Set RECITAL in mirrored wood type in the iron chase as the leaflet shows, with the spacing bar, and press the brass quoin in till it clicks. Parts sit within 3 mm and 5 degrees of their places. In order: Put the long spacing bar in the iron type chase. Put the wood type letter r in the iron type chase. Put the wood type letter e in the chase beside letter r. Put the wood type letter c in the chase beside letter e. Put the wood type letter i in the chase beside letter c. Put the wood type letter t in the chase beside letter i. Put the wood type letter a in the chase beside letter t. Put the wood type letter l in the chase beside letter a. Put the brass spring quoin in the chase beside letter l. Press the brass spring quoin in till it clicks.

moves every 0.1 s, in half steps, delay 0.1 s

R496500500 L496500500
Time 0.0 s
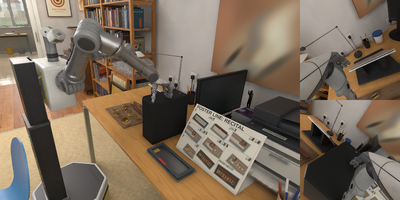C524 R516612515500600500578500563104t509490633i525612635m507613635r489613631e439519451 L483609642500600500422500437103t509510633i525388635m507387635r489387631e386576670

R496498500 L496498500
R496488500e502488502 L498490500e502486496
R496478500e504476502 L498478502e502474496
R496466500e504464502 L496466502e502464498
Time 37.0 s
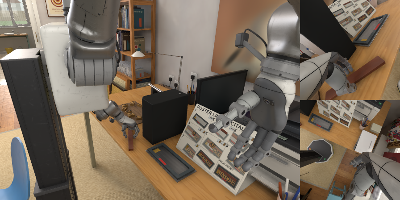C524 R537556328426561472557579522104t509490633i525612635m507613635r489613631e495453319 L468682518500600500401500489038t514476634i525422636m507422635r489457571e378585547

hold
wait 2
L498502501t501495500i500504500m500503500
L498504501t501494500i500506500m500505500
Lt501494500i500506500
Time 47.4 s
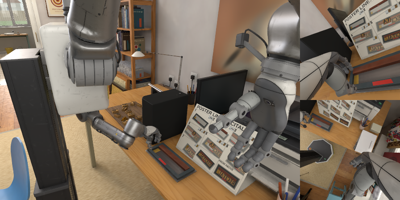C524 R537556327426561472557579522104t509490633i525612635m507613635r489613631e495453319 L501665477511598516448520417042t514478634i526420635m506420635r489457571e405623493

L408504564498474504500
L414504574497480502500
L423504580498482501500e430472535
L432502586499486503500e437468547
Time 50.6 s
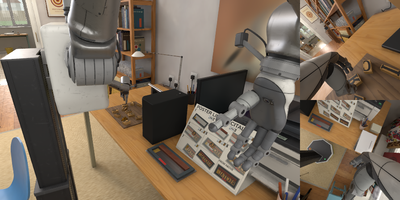C524 R537556328426561472557579522104t509490633i525612635m507613635r489613631e494453319 L448671640500600499531499405042t514478634i526420635m506420635r489457571e400585556

hold
hold
L499502498
hold
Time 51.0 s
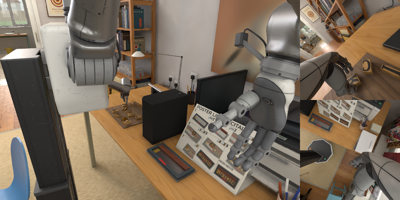C524 R536556328426561472557579522104t509490633i525612635m507613635r489613631e494453319 L448673640500600500532500405042t514478634i526420635m506420635r489457571e401586556

hold
hold
hold
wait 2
L498500497
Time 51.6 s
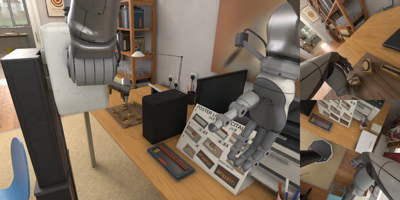C524 R537556328426561472557579522104t509490633i525612635m507613635r489613631e494453319 L448673640500600500532500405042t514478634i526420635m506420635r489457571e401586556

L500500496
hold
hold
hold
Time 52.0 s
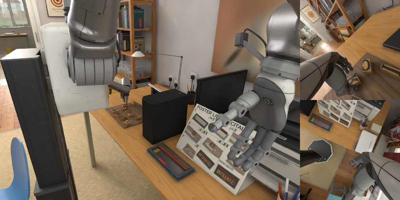C524 R537556328426561472557579522104t509490633i525612635m507613635r489613631e495453319 L449673639500600500532500405042t514478634i526420635m506420635r489457571e400586556

L491508501
L484518501500498500500
L486524500
L493526500
L497524499
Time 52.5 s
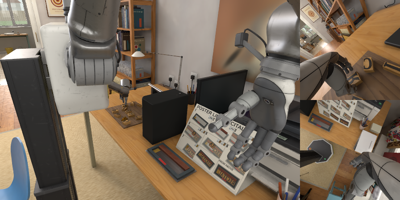C524 R537556328426561472557579522104t509490633i525612635m507613635r489613631e495453319 L446676640500600500532500405042t514478634i526420635m506420635r489457571e401587555

L499520498
L499512498
hold
hold
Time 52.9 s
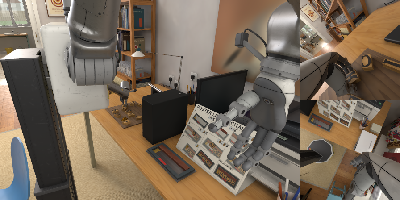C524 R537556328426561472557579522104t509490633i525612635m507613635r489613631e494453319 L446680640500600500532500405042t514478634i526420635m506420635r489457571e404590554

hold
Lt500497500i500504500m500503500
L499502498t501495500i500505500m500504500
Li500505500m500504500
Lt501496500i500505500m500504500
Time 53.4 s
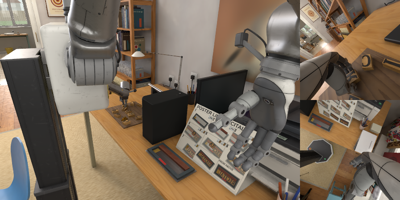C524 R537556328426561472557579522104t509490633i525612635m507613635r489613631e495453319 L446680640500600500532500405035t514475634i526424635m506423635r489457571e404590554

Lt501496500i500505500m500504500
L500498500t500501500i499501500m500504501
L499482498t500499499i499502499m501500500
L501462497500502500500t501493499i499504499m500501499r500500499
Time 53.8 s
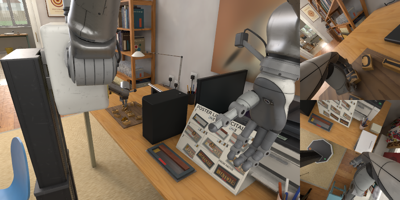C524 R537556328426561472557579522104t509490633i525612635m507613635r489613631e495453319 L446678640500600500532500405032t514475634i526427636m507426636r489457571e403589554

L506444494500512500500t501487498i499506499m500503498r500500497e452458518
L517434486500528500500t501486497i499507499m500505498e443446522
L530450473500548500500t501488497r500500497e442448518
L541472464499564498500t501487497i499509498m500506498r500500497e454454513
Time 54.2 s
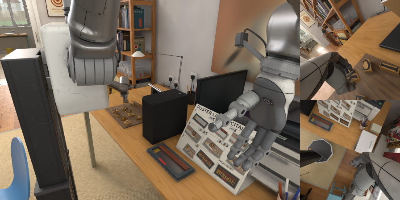C524 R536556328426561472557579522104t509490633i525612635m507613635r489613631e494453319 L450667637500600501513501401029t515472634i525427636m507426635r489457568e392580558

L546490461499572498500t501488497r500500497e465458513
L549498462499576498500t501487497r500500497
L548510460499574498500t501487497r500499497
L545520462499570498500t501487497r500499497
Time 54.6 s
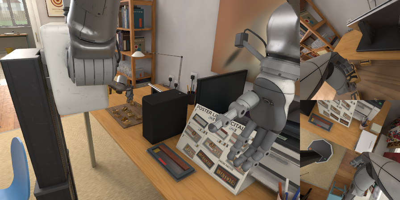C524 R537556328426561472557579522104t509490633i525612635m507613635r489613631e495453319 L459666630500600500467500406029t515472634i525427636m507426635r489456564e388575559

L536540470499558498500t501487497
L524556478499540498500t501487497r500499498
L513550487499522498500t501487497
L504538495t501487497r500499499
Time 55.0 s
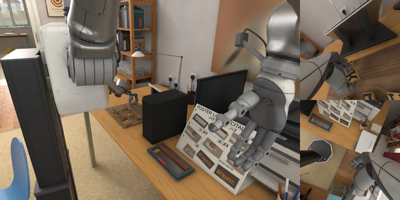C524 R537556328426561472557579522104t509490633i525612635m507613635r489613631e495453319 L466675624500600500435500424029t515472634i525427636m507426635r489455561e391575561

L499526498t501487497r499498499
L499520498t501487497
Lt501487497
L499504498t501487497
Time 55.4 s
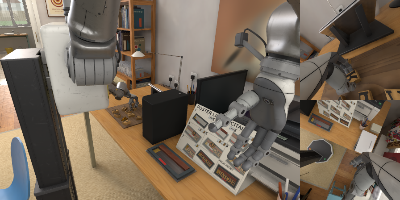C524 R536556328426561472557579522104t509490633i525612635m507613635r489613631e494453319 L466680624500600500434500425029t515472634i525427636m507426635r488453560e395579559

Lt501487497
Lt501487497
Lt501490498i500506499m499504499
L499502498t500497500i500502500m500501500
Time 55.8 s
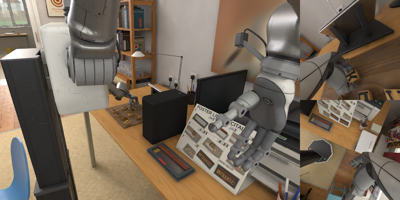C524 R537556328426561472557579522104t509490633i525612635m507613635r489613631e495453319 L466680624500600500434500425029t515472634i526427636m507426635r488453560e395579559

L499504498t500501500i500499500m500499500
hold
Li500499500m500499500
Lt500501500i500499500m500499500
Lt500503500i500497500m500497500
Lt499507500i500492500m500493500r500502503
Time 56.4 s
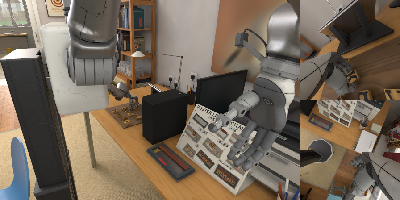C524 R537556328426561472557579522104t509490633i525612635m507613635r489613631e495453319 L466680624500600500434500425034t514475634i526425636m507424635r488453560e395580559

L499498498t499509499i500490499m500490500r500501505
L499482498t498510499i500490499m500489500r501501506
L499466498500496500500t499506500m500494500r501501506
L499464498502474499500r500501505
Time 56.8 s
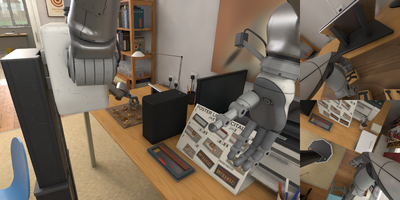C524 R537556328426561472557579522104t509490633i525612635m507613635r489613631e495453319 L466678624500600500434500425055t513485633i526414635m507413635r489454566e393577560

L499474498502452499500r500502504e482518483
L499486498502438499500e498536475
L500494500503432501500e516546473
L499500498504428500500r500500501
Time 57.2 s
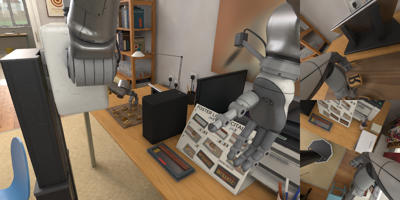C524 R536555328426561472557579522104t509490633i525612635m507613635r489613631e494453319 L466672624501600501465501406058t512487634i526412635m507412635r489457571e392584554

L501502497504428500500e544548476
L501504497504428502500
L502502499504428502500
L501504497504428502500
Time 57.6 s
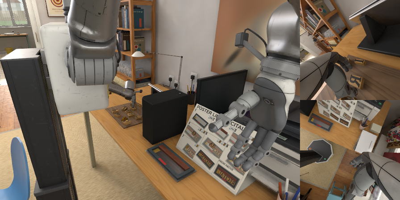C524 R537556328426561472557579522104t509490633i525612635m507613635r489613631e495453319 L466672624501600503511503401058t512487634i526412635m507412635r489457571e399592550

L501502497502430503500e583526492
L502502496502436503500
L502502499502444503500
L502502499500458504500
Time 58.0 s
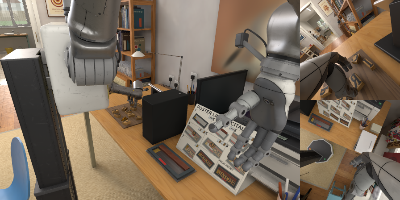C524 R537556328426561472557579522104t509490633i525612635m507613635r489613631e494453319 L466672624498600505562505421058t512487634i526412635m507412635r489457571e419599547

L499502498499472503500
L499502498501486502500
hold
hold
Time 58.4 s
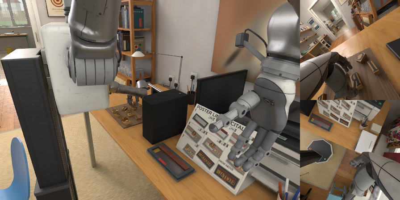C524 R537556328426561472557579522104t509490633i525612635m507613635r489613631e494453319 L466673624496600504574506433058t512487634i526412635m507412635r489457571e424599547

hold
hold
hold
hold
L500514500
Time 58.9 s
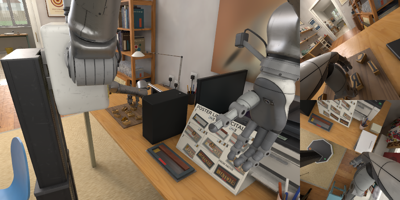C524 R537556328426561472557579522104t509490633i525612635m507613635r489613631e494453319 L466672624495600504574506433058t512487634i526412635m507412635r489457571e425599547

L498526501500502500500
L498530501
L498528501500502500500
hold
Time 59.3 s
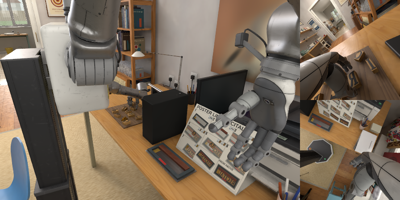C524 R537556328426561472557579522104t509490633i525612635m507613635r489613631e494453319 L466677624495600504574506433058t512487634i526412635m507412635r489457571e427600546

L498506501
hold
L499500498
hold
hold
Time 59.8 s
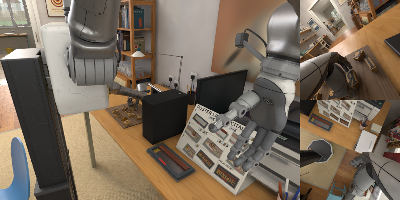C524 R537556328426561472557579522104t509490633i525612635m507613635r489613631e494453319 L466679624495600504573506432058t512487634i526412635m507412635r489457571e428600546

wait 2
L500502500
hold
L500502500
hold
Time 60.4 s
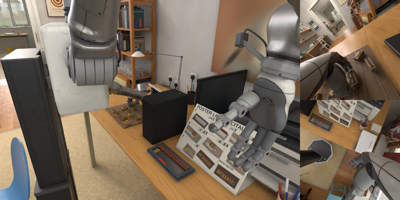C524 R537556328426561472557579522104t509490633i525612635m507613635r489613631e494453319 L466679624495600504573506432058t512487634i526412635m507412635r489457571e428600546

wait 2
L497504499t501496500i500504500m500503500
Lt501495500i500505500m500505500
Lt501495500i500505500
L500502500t501496500i500505500m500505500
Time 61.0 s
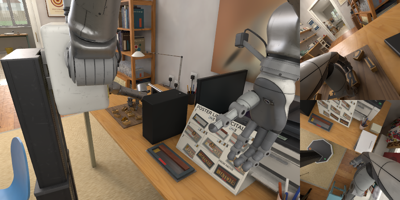C524 R537556328426561472557579522104t509490633i525612635m507613635r489613631e494453319 L466679624495600504573506432051t513483634i526416635m507415635r489457571e429600546

Lt501496500i500504500m500505500
L499498498t499500500i499500500m499500500
L497482499t500495499i499501500m500501499r500500499
L498462497500502500500t501489499i499504500m500503499r500500497
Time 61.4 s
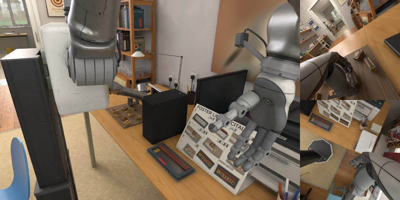C524 R537556328426561472557579522104t509490633i525612635m507613635r489613631e494453319 L466679624495600504573506432048t513483634i526418635m507418635r489457571e429600546

L496446483500510500500t501486498i500506499m500505499e441492512
L491442463500520500500t500488498m500506499r500500497
L485452436499532498500t500487498i500508499m500508499r500500497
L482468412497544499500t500487498r500500497
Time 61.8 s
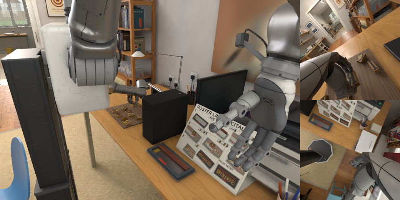C524 R537556328426561472557579522104t509490633i525612635m507613635r489613631e494453319 L466667619496600506566507425046t514480634i526418635m507418635r489456568e410600546

L480482399498552501500t500487498r500500497e383490477
L481492389498556501500t500487498r500499497e388480477
L483496388497556499500t500487498r500499497e396474479
L483496388497554499500t500487498r500499497e404470480
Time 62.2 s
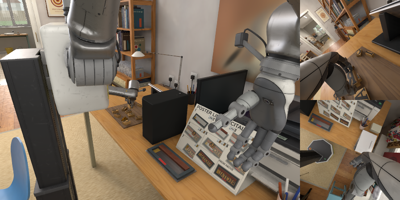C524 R536556328426561472557579522104t509490633i525612635m507613635r489613631e494453319 L462663600497600507538507408046t513481634i526418635m507418635r489456564e392598542

L483496388499554498500t500487498e413466482
L486498388497554499500t500487498r500499498e424462485
L487498387497552499500t500487498e435464487
L490500388497550499500t500487498r500498499e445466488
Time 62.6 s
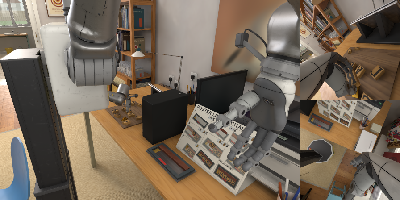C524 R536556328426561472557579522104t509490633i525612635m507613635r489613631e495453319 L459661574500600507494507400046t513481634i526418635m507418635r489455561e371590537

L494502387497548499500t500487498e454472487
L497502388497546499500t500487498e464478488
L502504385499544498500t500487498e474488488
L508504386499542498500t500487498e484496489
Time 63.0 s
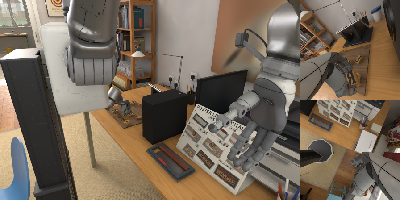C524 R537556328426561472557579522104t509490633i525612635m507613635r489613631e495453319 L458661553502600506465507407046t513481634i526418635m507418635r489453560e364587534

L514504389497538499500t500487498e495508484
L522506389497534499500t500487498e505520482
L528508392497530499500t500487498e516532480
L535508395497528499500t500487498e524540475
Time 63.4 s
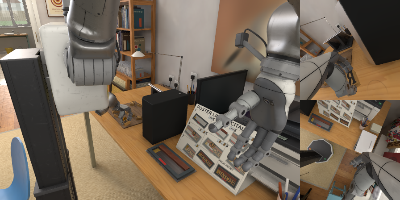C524 R537556328426561472557579522104t509490633i525612635m507613635r489613631e495453319 L462661526504600506438507422046t513481634i526418635m507418635r489453560e364591529

L544508398497524499500t500487498e536548470
L551508401499520498500t500487498e547556465
L555510403500518500500t500487498e555560460
L561508406498514501500t500487498e562560456
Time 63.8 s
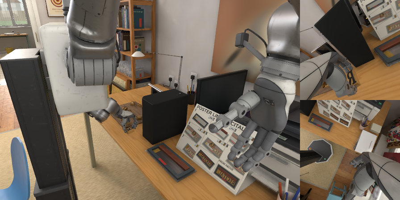C524 R537556328426561472557579522104t509490633i525612635m507613635r489613631e495453319 L472662505505600505426507433046t513481634i526418635m507418635r489453560e374603521

L567508412497512499500t500487498e570558453
L569508415497510499500t500487498e575556450
L572508419497508499500t500487498e580552447
L575506421499506498500t500487498e584546446
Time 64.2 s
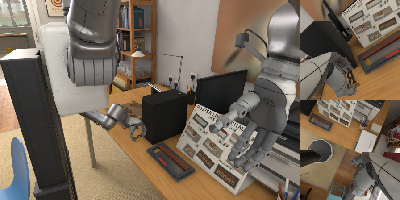C524 R537556328426561472557579522104t509490633i525612635m507613635r489613631e495453319 L485664488505600504422506438046t513481634i526418635m507418635r489453560e385613513

L579504423500506500500t500487498e588540444
L580504428500506500500t500487498e590532445
L582504428t500487498e590526445
L583504433497504499500t500487498e592520446
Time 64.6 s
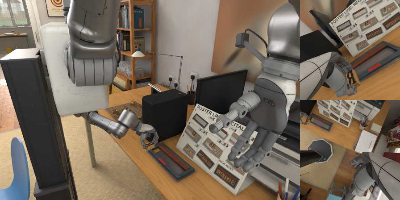C524 R537556327426561472557579522104t509490633i525612635m507613635r489613631e495453319 L502664471505600504419506442046t513481634i526418635m507418635r489453560e404621501

L586502433497504499500t500487498e592514446
L584502435499504498500t500487498e592508446
L582504436499504498500t500487498e590500447
L580510439499504498500t500487498e585494451
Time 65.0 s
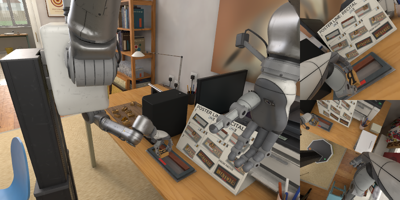C524 R537556327426561472557579522104t509490633i525612635m507613635r489613631e494453319 L521665457505600504418506444046t513481634i526418635m507418635r489453560e424625489

L570520446t500487498e575492457
L556530457499502498500t500487498e562490467
L533534474499502498500t500487498e545492493
L512532490t500487498e532492513
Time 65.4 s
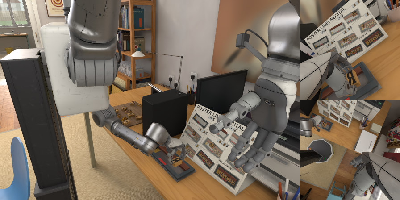C524 R537556327426561472557579522104t509490633i525612635m507613635r489613631e494453319 L536669445505600504416506445046t513481634i526418635m507418635r489453560e440623479

L501522502t500487498e517496515
L498510504t500487498
L497504502t500487498
Lt500487498
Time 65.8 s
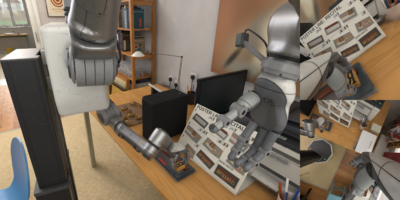C524 R537556328426561472557579522104t509490633i525612635m507613635r489613631e494453319 L538674443505600504416506446046t513481634i526418635m507418635r489453560e444622481

Lt500487498
Lt500487498m499507498
Lt500487498
Lt500487498
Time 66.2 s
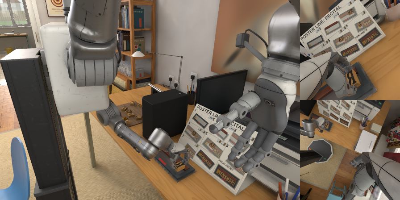C524 R537556327426561472557579522104t509490633i525612635m507613635r489613631e494453319 L538674443505600503416506446046t513481634i526418635m507418635r489453560e444622481

Lt500487498
Lt500487498
Lt500487498
Lt500487498
Lt500487498
Lt500487498
Lt500487498
Lt500487498
L498504501t500487498
L498512501t500487498
L500514500t500487498
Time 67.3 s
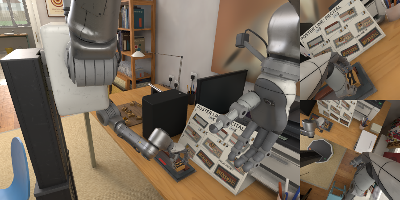C524 R537556327426561472557579522104t509490633i525612635m507613635r489613631e494453319 L538674443505600503416506446046t513481634i526419635m507418635r489453560e444622481

L501512502t500487498
L501510502t500487498
L499508503500498500500t500487498
L499508503t500487498
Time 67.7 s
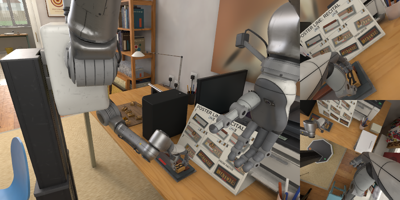C524 R537556327426561472557579522104t509490633i525612635m507613635r489613631e494453319 L539677443505600504416506446046t513481634i526419635m507418635r489453560e444622481

L500510500t500487498
L501508497t499487498m500506498
L501506494t499487498i499506499
L501504494t499487498
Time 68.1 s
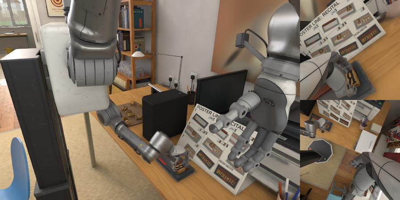C524 R537556327426561472557579522104t509490633i525612635m507613635r489613631e494453319 L539678443505600504417506445046t513481634i526419635m507419635r489453560e445622480

Lt499487498
Lt499487498
Lt499487498
Lt499487498
L498502501t500493499i500503499m500503499
